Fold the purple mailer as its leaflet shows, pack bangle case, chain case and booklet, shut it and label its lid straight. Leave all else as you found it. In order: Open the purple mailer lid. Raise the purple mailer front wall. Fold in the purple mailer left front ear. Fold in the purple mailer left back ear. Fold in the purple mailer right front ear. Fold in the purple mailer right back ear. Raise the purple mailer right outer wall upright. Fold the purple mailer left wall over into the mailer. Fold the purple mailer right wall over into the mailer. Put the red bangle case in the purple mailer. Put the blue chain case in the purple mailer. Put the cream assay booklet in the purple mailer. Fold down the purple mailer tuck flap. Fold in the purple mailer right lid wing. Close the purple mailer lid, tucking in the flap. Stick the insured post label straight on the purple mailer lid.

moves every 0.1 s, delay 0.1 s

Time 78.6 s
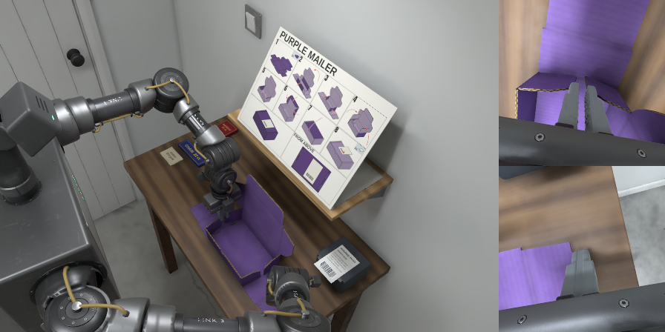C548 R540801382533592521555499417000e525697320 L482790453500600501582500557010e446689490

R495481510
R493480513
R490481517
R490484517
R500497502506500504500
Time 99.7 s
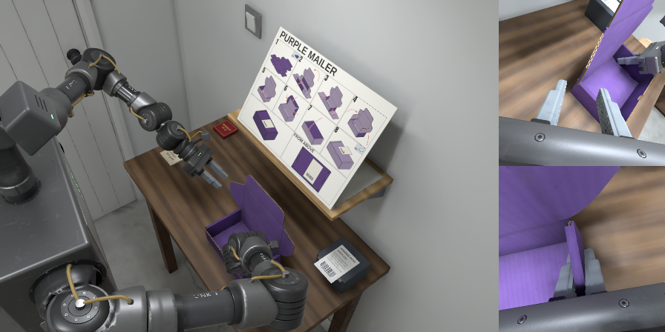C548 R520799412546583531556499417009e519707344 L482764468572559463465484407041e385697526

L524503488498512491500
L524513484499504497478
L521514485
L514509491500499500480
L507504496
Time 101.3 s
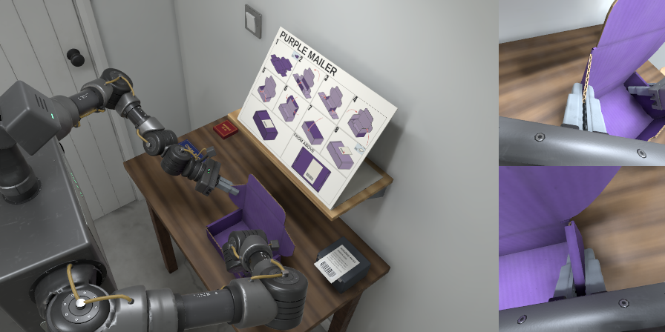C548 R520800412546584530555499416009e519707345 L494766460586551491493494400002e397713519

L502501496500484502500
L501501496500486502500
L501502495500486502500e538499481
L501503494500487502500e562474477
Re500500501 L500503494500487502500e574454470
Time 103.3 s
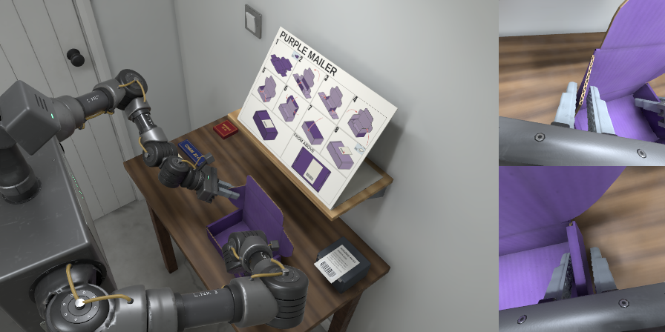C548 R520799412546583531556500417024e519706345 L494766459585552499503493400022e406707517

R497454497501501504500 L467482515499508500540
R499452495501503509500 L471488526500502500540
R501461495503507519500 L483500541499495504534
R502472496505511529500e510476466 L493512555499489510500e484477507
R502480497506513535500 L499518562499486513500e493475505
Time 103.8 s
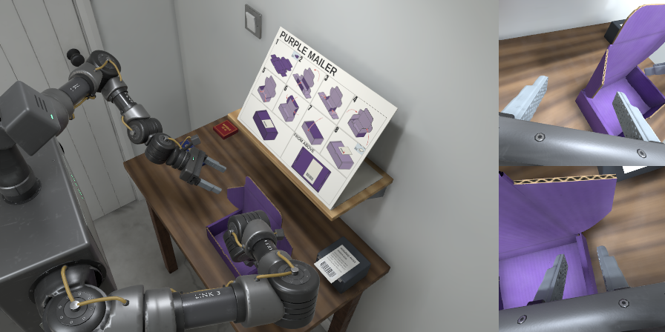C548 R519780410536588531552508415040e524694339 L481761470584553487490491401093e387697526

R502480498507513537500 L500519563499486512500e495479504
R501478498507513537500 L499520563499486511500
R501476499507513537500 L498519565499487511500
R503477500507514537500 L498518564499487511500
R505479500507514537500 L498519564499488511500
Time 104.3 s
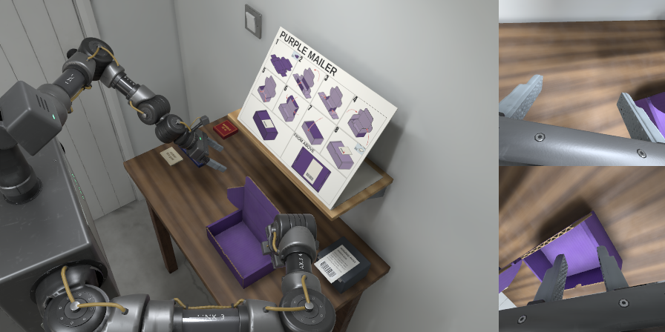C548 R520769408486591538515540410040e526690323 L481771502572569504516489402098e384688528

R505480501507513537500 L499518562499488511500
R505481502507513537500 L498518562499488511500e518497497
R506482504506513537500 L498518561499487511500e521497496
R507483505506513537500 L498518562499487511500e525503494
R508485507506513537500 L498518562499488511500e530508492
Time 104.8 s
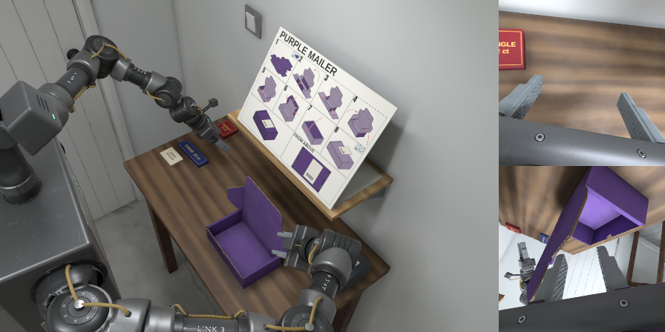C548 R523758409445562556464543417040e525697319 L479780534555582516539492408098e390686527

R509486508506513537500 L498518561499488511500e535510488
R510488508506512537500 L497517557500489510500e539514485
R511488508507513537500 L498515551500490509500
R512490509507513536500 L498510536500493506500
R513490508506513536500 L500505516
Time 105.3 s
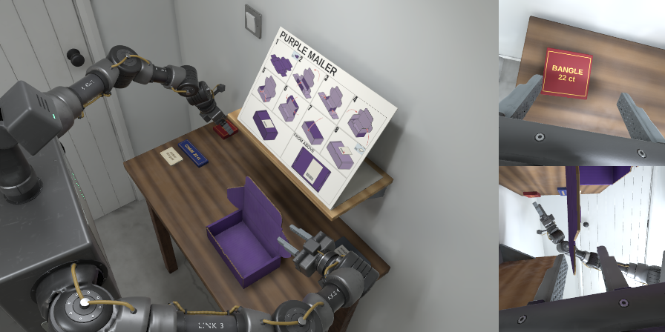C548 R528751413435514574427513433040e522709327 L478789565536591523557498418098e408693521

R510492506505509528500 L499501503501499501500
R504496502
R500498501501501503500
hold
hold
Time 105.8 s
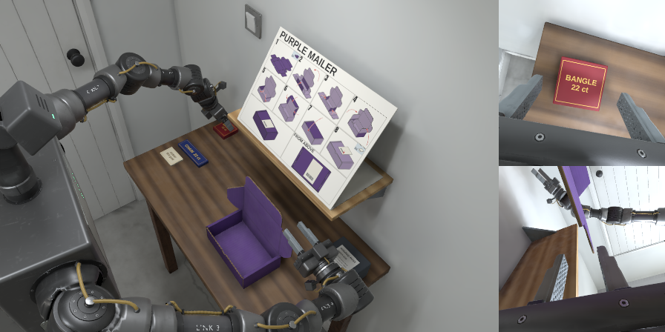C548 R532748415445486582418488443040e517718331 L478790569532591524560500420098e412695518

hold
hold
L500499499
R498499500
L500499499
hold
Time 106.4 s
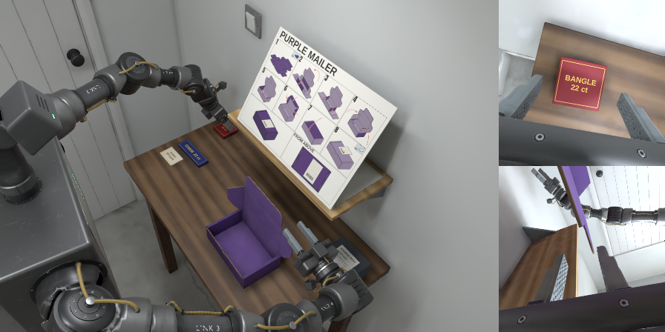C548 R532748415445486582418488444040e517719331 L478790569532591524560500420098e412695518

hold
hold
L502515503500499500500
L504529505
L505533504500499500500
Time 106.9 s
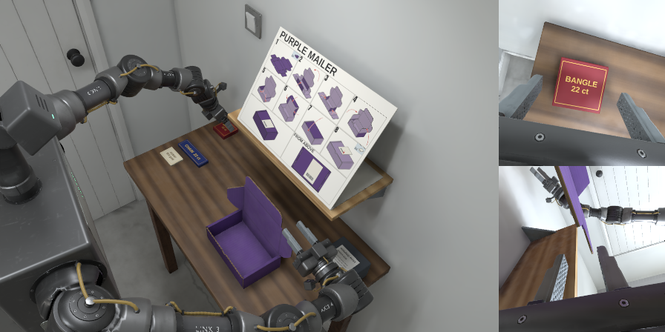C548 R531748415445486582418488444040e517719331 L478793569532591525561500421098e413697517

L505525504500499500473
R500500500 L503514502
hold
hold
L499500500501500500495
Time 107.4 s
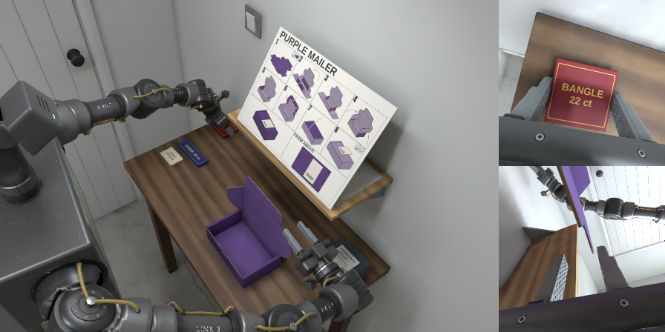C548 R532748415445486582418488444040e517719331 L480802570532591525561500421074e422711507

hold
L499498499500500500500
L496488494
L494476488
L490471475499499501500e463463531
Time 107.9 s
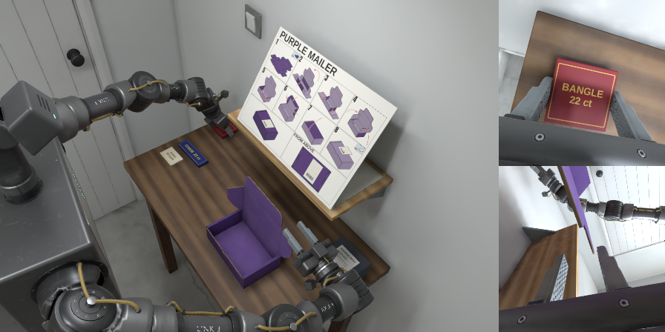C548 R532748416445486582418488444040e517719331 L479799569532591525562500421073e419707511

L486476457499497502500
L484482444499496503500
L483487438499496504500
L483489437498496504500
L483490437498495504500
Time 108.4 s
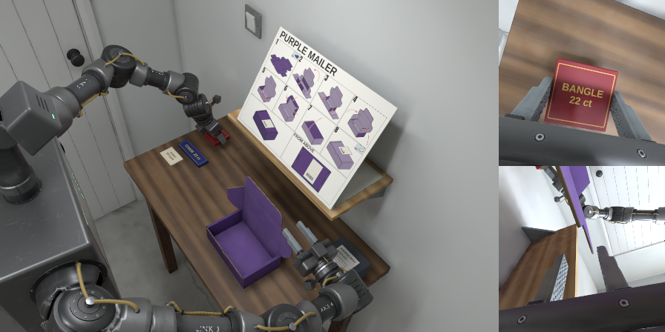C548 R532748415445486582418488443040e517719331 L472789545527593526566502425073e401692523

L482490437498495504500
L482490436499495504500e511493497
L483490436499495504500e518493495
L483491435498495504500e527493490
L482491436498495505500e534493486
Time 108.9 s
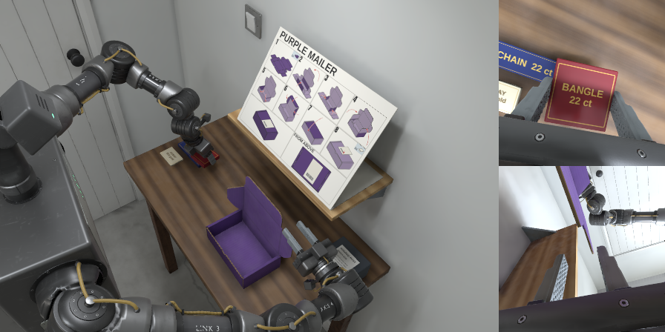C548 R532748416445486582418488443040e517719331 L463784512519595526572505430073e403688523

L482491437499495505500e543488481
L486491436499496504500e554480471
L493492435499496504500e563476461
L505495437499499503500e561483453
L520499440500503500500e557490449
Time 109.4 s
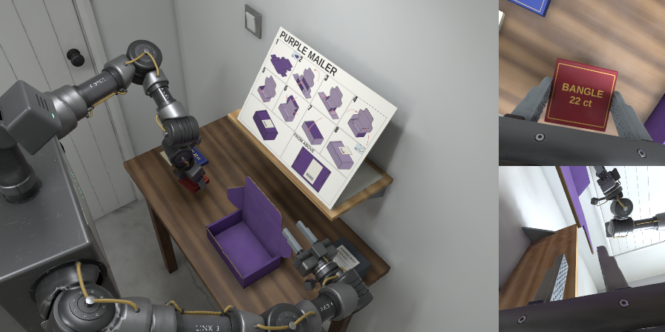C548 R532748416445486582418488443040e517719331 L457779480512596525576507435073e426681511

L533502444501507497500e553493446
L542503449501509495500e543497449
L546504450501510494500e534503451
L546505452501509494500
L546505452501509494500
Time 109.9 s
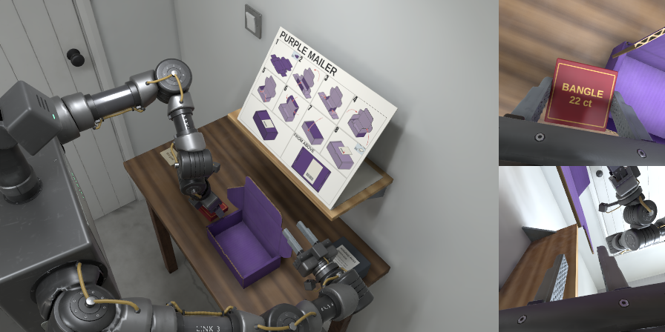C548 R532748415445486582418488444040e517719331 L476780453522594525567504426073e450678486

L545505453501509495500
L542503456501509495500
L537503461501508495500
L526502473500505496500
L512501487
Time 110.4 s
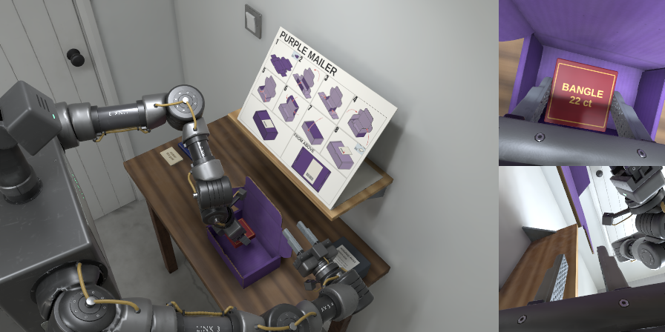C548 R532748415445486582418488444040e517719331 L497782431533592523555501417073e460683464

hold
hold
hold
L500499500
hold
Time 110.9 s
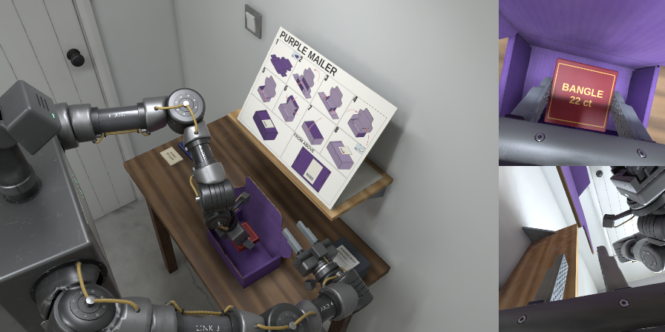C548 R532748416445486582418488444040e517719331 L499783429534591522555500416073e461684462

L499508500
L497524499
L497534499500499500500
L498535499
L500529499e496527498
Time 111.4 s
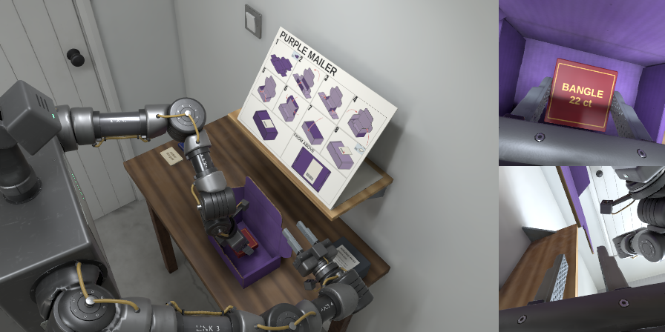C548 R532748416445486582418488444040e517719331 L498792429534591523556500417073e461690460

L500524499e494528501
L500515500e495520502
L499507501e497510502
L500501501500500499513
hold
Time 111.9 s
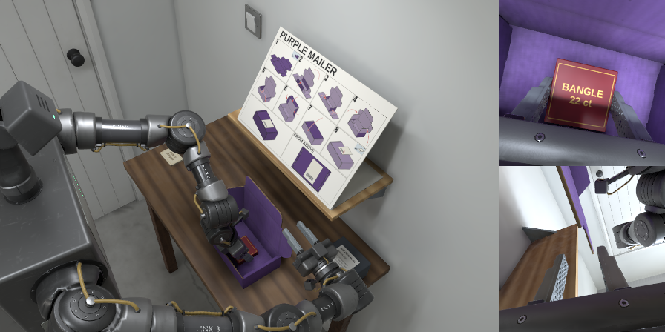C548 R532748416445486582418488444040e517719331 L498801429534591523556500417073e459701460

hold
hold
hold
hold
L499489500
L499470500
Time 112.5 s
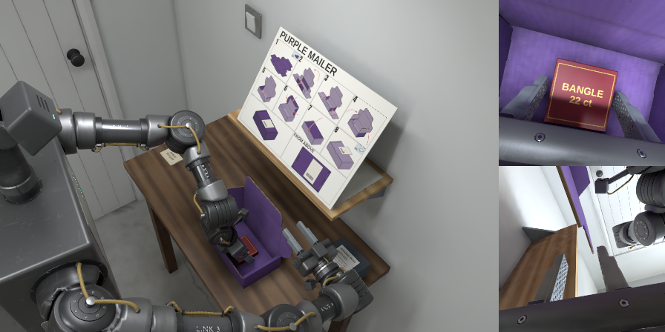C548 R532748415445486582418488444040e517719331 L498801429534591523556500417086e459702460

L494456507499498500475
L484453519497494500500e497463527
L473462533494488499500e490462537
L465476544492482498500e483469548
L459487550490479497500
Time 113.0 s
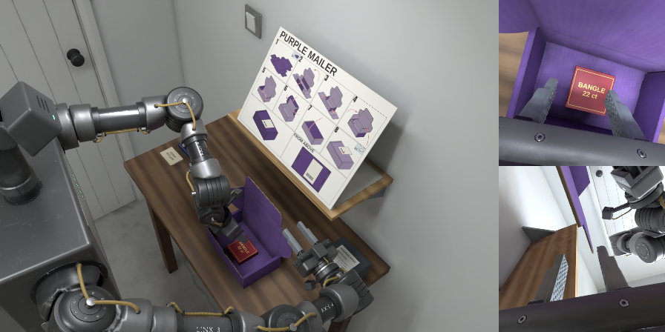C548 R532748415445486582418488443040e517719331 L493782435533592521562496422061e458687471

L458491550490479497500
L458491550490480498500
L459491550491480498500
L460493550491480498500
L462495552490480498500
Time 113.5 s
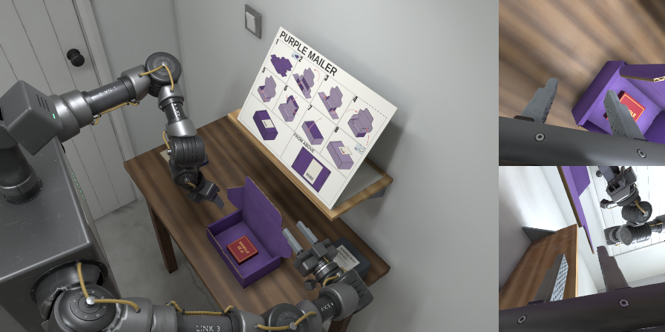C548 R532748416445486582418488444040e517719331 L472777461531593517585481451061e438681501

L467499555490478499500
L473505560491475502500
L480511561492474505500
L486514561492473507500
L490516561492473507500
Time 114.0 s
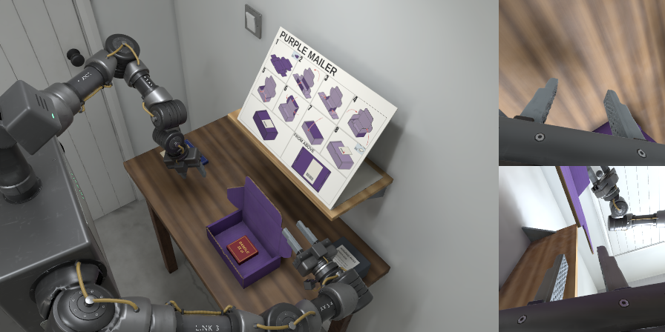C548 R531748416445486582418488444040e517719331 L456777490524596513597477492061e405682523

L491517562492473507500e480502506
L491518561492474507500
L492517561493474507500
L492516557493475506500
L493513551494477506500
